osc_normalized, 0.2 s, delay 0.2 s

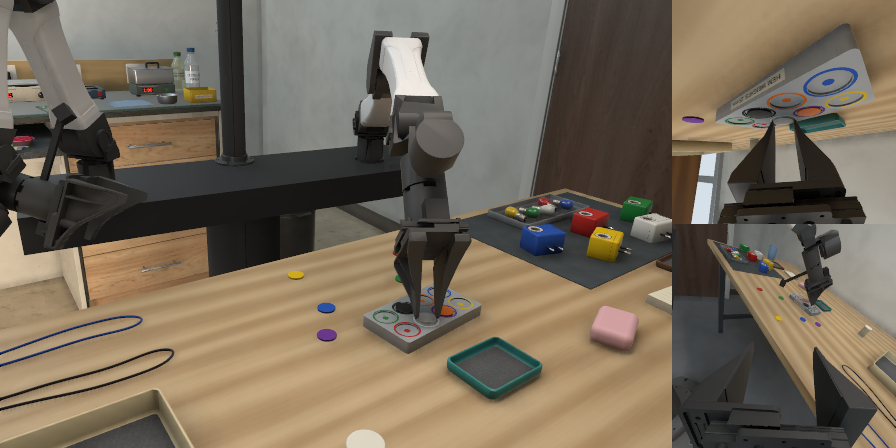R 293 -280 915, 54 80 -26, 84 -48 26, 75. L 636 11 829, 63 -31 -72, 44 90 0, 24. Camera 1075 -390 1168, -80 48 -36, 50 87 4

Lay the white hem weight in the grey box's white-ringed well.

[0.000, 0.000, 0.000, 0.000, 0.000, 0.000, -1.00, 0.000, 0.000, 0.000, 0.000, 0.000, 0.000, 0.18]
